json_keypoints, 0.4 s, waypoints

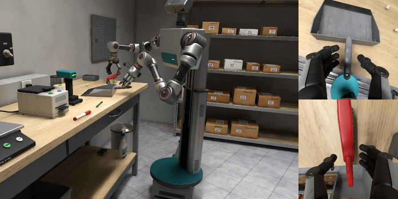R 413 -513 986, 0 0 -100, 81 -59 0, 58, tips 0 -39 145, 23 37 147, 0 37 147, -23 37 147. L 448 -47 980, 53 -32 -79, -36 -92 13, 47, tips 0 34 145, 23 -32 147, 0 -32 147, -23 -32 147. Base. Camera 925 1672 1306, -36 -90 -24, -93 36 4
{"right": {"points": [413.8, -513.1, 1105.9, 381.9, -490.2, 986.0, 445.0, -536.3, 985.8], "thumb": [0.0, -39.3, 145.3], "index": [23.0, 36.5, 146.6], "middle": [0.0, 36.5, 146.6], "ring": [-23.0, 36.5, 146.6]}, "left": {"points": [384.2, -8.9, 1074.0, 435.8, -78.0, 984.0, 459.9, -15.6, 975.1], "thumb": [0.0, 33.6, 145.2], "index": [23.0, -31.5, 146.7], "middle": [0.0, -31.5, 146.7], "ring": [-23.0, -31.5, 146.7]}, "base": [0.0, 0.0, 0.000]}

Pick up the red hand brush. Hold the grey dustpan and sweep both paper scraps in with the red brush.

{"right": {"points": [412.5, -513.8, 1081.0, 387.3, -494.3, 961.1, 438.5, -531.1, 961.0], "thumb": [0.0, -31.1, 145.3], "index": [23.0, 28.6, 146.6], "middle": [0.0, 28.6, 146.6], "ring": [-23.0, 28.6, 146.6]}, "left": {"points": [382.4, -12.5, 1049.2, 437.0, -74.4, 958.4, 455.3, -27.0, 951.6], "thumb": [0.0, 24.5, 145.3], "index": [23.0, -23.5, 146.7], "middle": [0.0, -23.5, 146.7], "ring": [-23.0, -23.5, 146.7]}, "base": [-0.1, 0.1, 0.000]}
